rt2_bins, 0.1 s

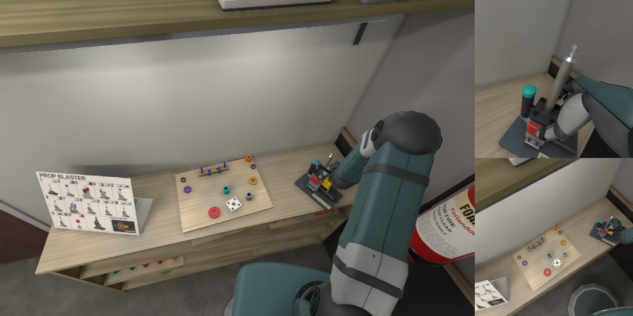R 621 -101 141, 27 28 -92, 77 -64 3, 44, tips 16 7 124, 15 87 125, 6 44 73. Base. Head 11 51. Camera 15 187 927, 61 12 -78, 19 -98 0

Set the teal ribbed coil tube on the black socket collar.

0 119 128 137 128 128 126 139 128 128 128 128 128 128 128 128 128 128 128 128 128 128
